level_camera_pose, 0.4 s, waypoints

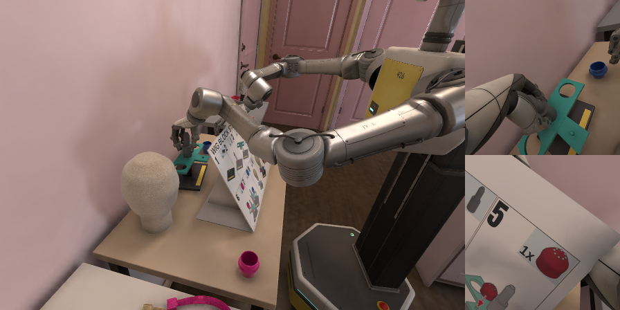R 21 439 933, -1 100 -9, -100 0 9, 104, tips 8 -19 128, 25 122 129, 6 122 130, -11 123 126. L -149 417 763, 0 100 0, 81 0 -59, 29, tips 16 -32 133, 24 -77 136, 6 -77 135, -11 -71 131. Base. Camera 558, 3 50 86, 100 -5 0
R505610483499600491400500509104t500500500i500500500m500500500r500500500 L463604441500600500581500441029t500500500i500500500m500500500r500500500 B500500500

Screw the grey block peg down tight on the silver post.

Rm501500500r500499501 L463605440500600500574500432013t503462482i498529490m500512496r500499500
